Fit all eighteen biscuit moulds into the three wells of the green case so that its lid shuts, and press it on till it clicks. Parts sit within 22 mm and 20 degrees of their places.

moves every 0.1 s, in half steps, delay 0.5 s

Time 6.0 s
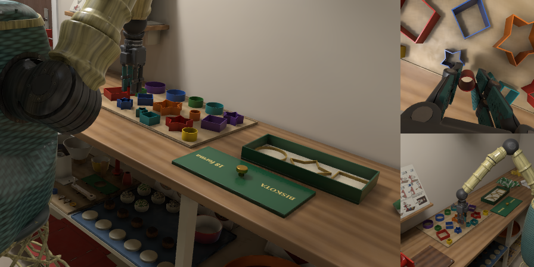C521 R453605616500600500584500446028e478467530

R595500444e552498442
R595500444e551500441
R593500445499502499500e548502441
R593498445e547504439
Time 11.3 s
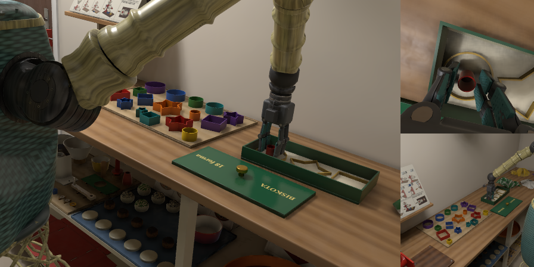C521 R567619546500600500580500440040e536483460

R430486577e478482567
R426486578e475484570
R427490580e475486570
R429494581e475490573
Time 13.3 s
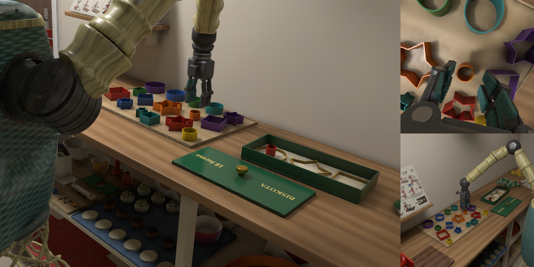C521 R507610613500600499580500440053e507477519

hold
R501500499
hold
hold
hold
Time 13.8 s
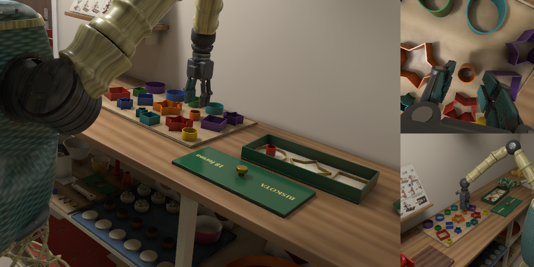C521 R507610613500600500580500440053e508477519

R497532497
R494562494
R496558496
R497532500
R499508499
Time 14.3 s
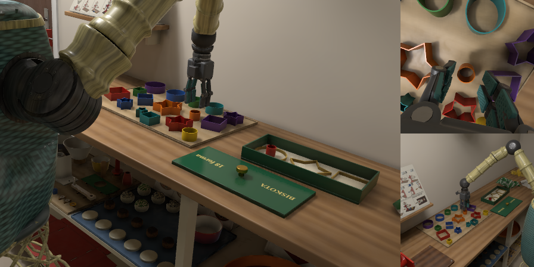C521 R508610612500600500580500440053e508477519

hold
R500500500
R500500500500500500481
R500500500
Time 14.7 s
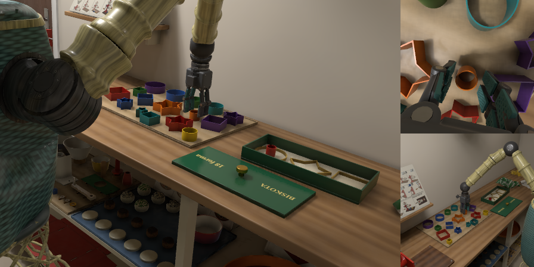C521 R507620612500600500580500440053e508480524

hold
hold
hold
R499500501500500500494
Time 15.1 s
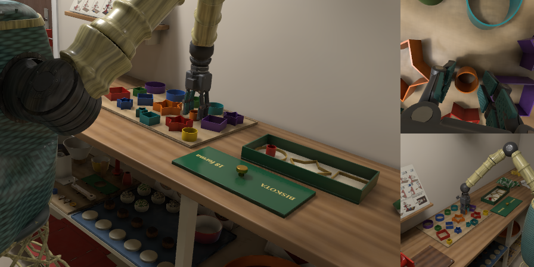C521 R507621612500600500580500440053e508480524

hold
hold
hold
R499484499e505494489
R499464499e502486480
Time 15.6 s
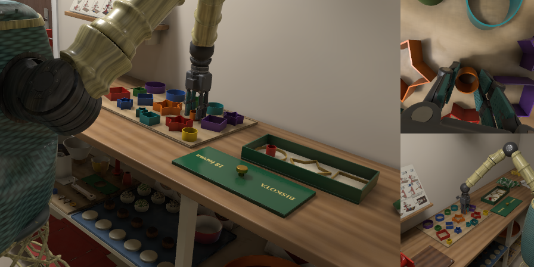C521 R507621612500600500580500440038e508480524

R500446500e498478473
R501440499e496476469
R512450484e503480462
R529466467e514484453
R548478446e528486441
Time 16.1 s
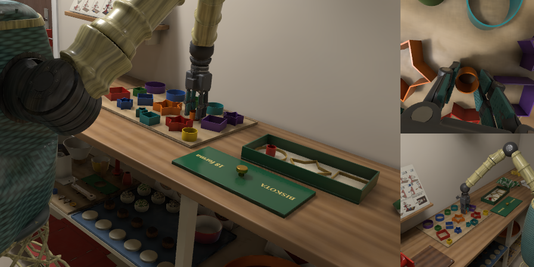C521 R507620612500600500580500440038e508480524

R563482430e535488431
R571488422e538492423
R573492420e535496423
R573496420e533498424
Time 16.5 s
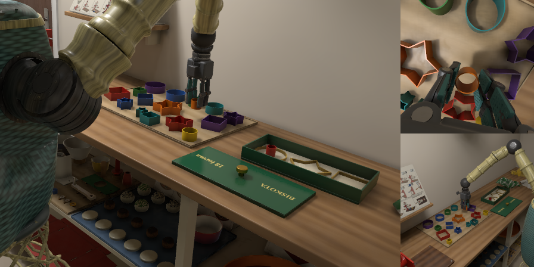C521 R508609610500600500580500440038e508475517

R574496419e533500424
R573498417e531502424
R573498420e528506424
R573502420e526508426
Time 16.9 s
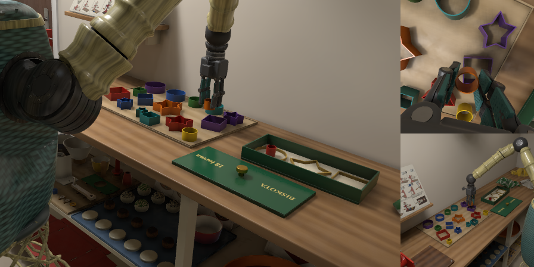C521 R521605597500600501580501440038e515473502

R574504419e526510426
R573506417e525514427
R570508420e522516430
R567510426e518516437
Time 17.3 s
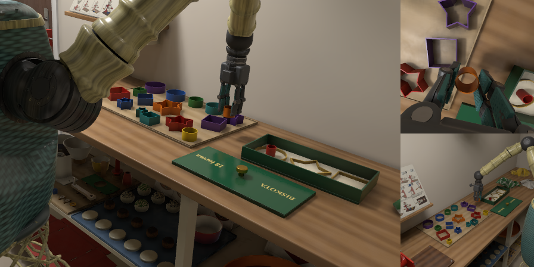C521 R537604579499600501580501440038e523473484

R561512436e516516449
R544516454e512514467
R528518471e509510484
R512512487
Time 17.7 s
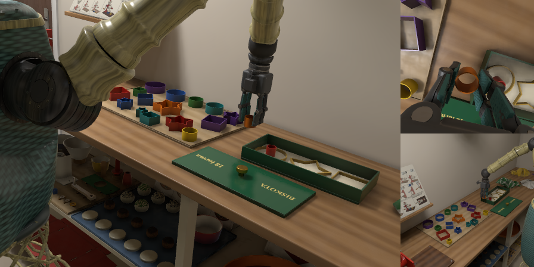C521 R552605562499600501580501440038e529476467

hold
hold
hold
hold
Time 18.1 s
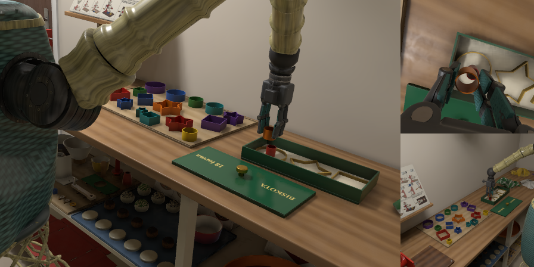C521 R566609547499600500580501440038e534481455

R499518499
R499536499
R500542500
R500538500
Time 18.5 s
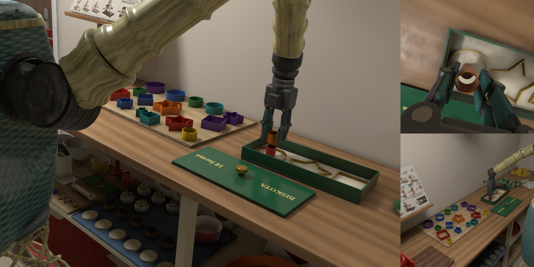C521 R567610546500600500580500440038e534481455

R500530500e510514510
R497522500e509512505
R497512500e506506503
R499504501500500500513
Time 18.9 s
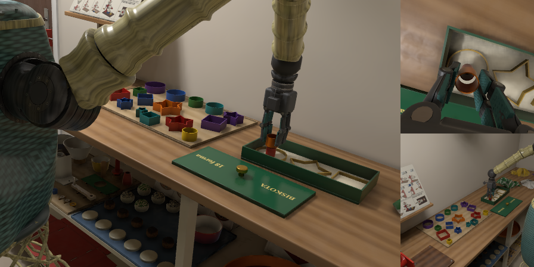C521 R567615546500600500580500440038e536482458

hold
hold
R500500500
hold
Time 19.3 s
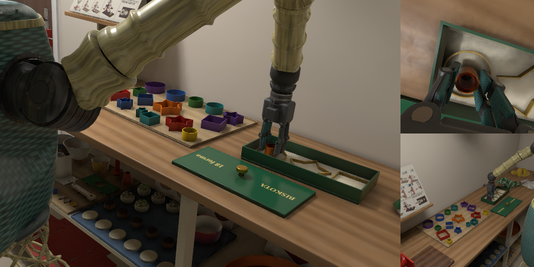C521 R567621546500600500580500440038e537484460

hold
R497466500
R494436500
R479436505e477472478
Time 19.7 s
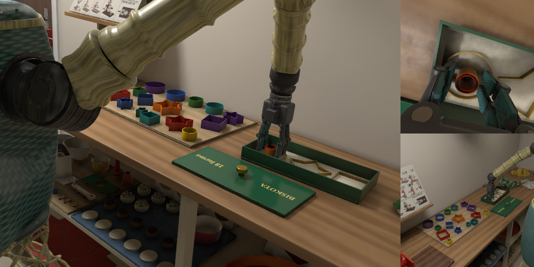C521 R567621546500600500580500440051e538485460

R458458512500498500512e479476493
R433478522500496500500e475472512
R413484528500496500500e469468523
R400486529500496500500e465468531
R396488531500496500500e466468536
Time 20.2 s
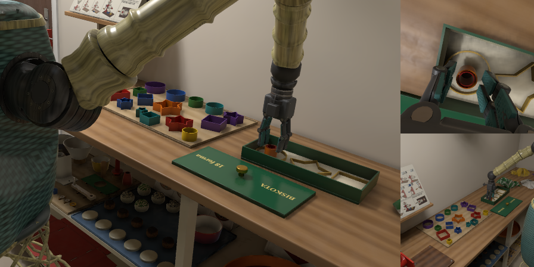C521 R567615546500600500580500440051e535482457

R397494530500496500500e466470539
R400498529e467474540
R398500530500496503500e466476545
R396500531e465476549
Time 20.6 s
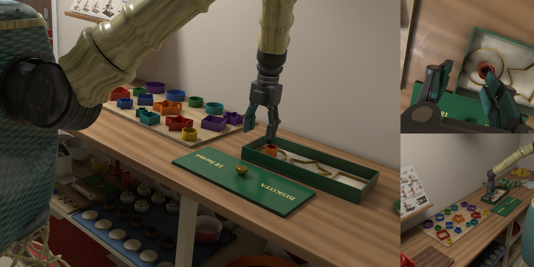C521 R554609550500600500581500442063e529476459

R400506529500496500500e465480552
R409510526500496500500
R428516520
R449518515500498503500
